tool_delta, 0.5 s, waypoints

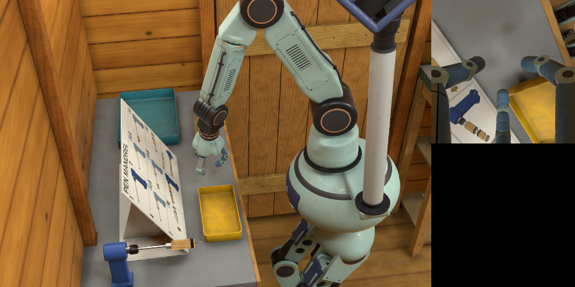R -60 1137 1298, -8 97 22, 59 22 -78, 52, tips 0 -34 147, 29 17 147, -30 17 147. Base. Camera 1219, -2 63 78, 100 3 0

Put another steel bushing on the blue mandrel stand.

R581403557478503575499i500500500m500500500 B500500500
